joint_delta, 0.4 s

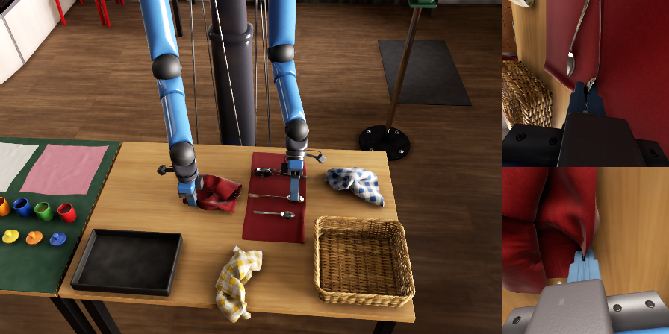R joints -19 24 51 0 -75 -72, 532 -63 14, 1 1 -100, 100 0 1, 3. L joints 14 -9 85 17 -33 -114, 502 280 32, 70 1 -71, -71 0 -70, 7. Torso joints 786. Base. Camera 1457 268 1156, -69 -9 -72, -10 99 -3

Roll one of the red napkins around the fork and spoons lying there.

R500504490499503500497 L498503498490484511512 T499 B500500500
